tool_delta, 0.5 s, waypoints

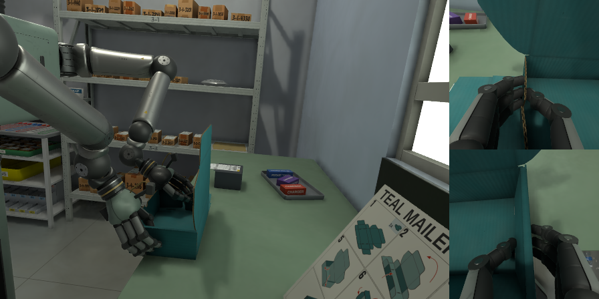R -151 386 606, 59 81 -1, -5 2 -100, 21, tips 0 -21 145, 23 18 146, 0 18 146, -23 18 146. L -92 370 848, 84 53 -11, -12 -2 -99, 0, tips 0 8 144, 23 -7 145, 0 -7 146, -23 -7 146. Base. Camera 1218, 2 23 97, 100 -7 0

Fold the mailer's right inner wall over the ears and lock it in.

R501502499501500499506t500497499i500503500m500503500r500504500 L494501504502502500500t500480488i500510496m500511495r500509496 B500500500
